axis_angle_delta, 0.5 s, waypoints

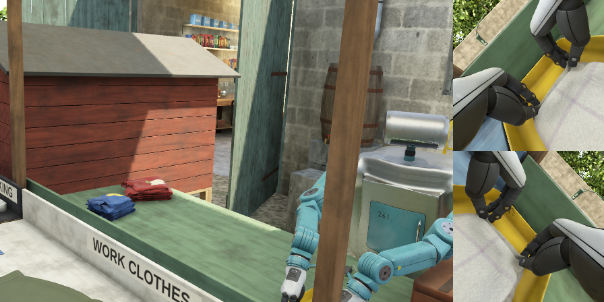R 759 -40 25, 11 5 -99, 97 20 12, 0, tips 16 45 123, 19 58 126, 4 53 124. L 764 71 24, 10 -7 -99, -95 30 -12, 0, tips 16 -44 123, 25 -54 126, 4 -51 124. Base. Camera 1758 528 718, -75 -63 -20, -65 76 6

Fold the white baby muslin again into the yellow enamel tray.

right position: 0.5 0.1 0.1; rotation: 0.23 -0.97 -0.04 1.4; gripper: 1.5; thumb: 0.0 -1.3 0.2; index: 0.2 0.3 -0.1; middle: 0.0 0.8 0.2
left position: 0.5 -0.2 0.1; rotation: 0.56 -0.81 -0.16 0.2; gripper: 1.7; thumb: -0.2 1.4 0.2; index: -0.5 -0.7 0.0; middle: 0.0 -1.0 0.1
base: 0.0 0.0 0.0
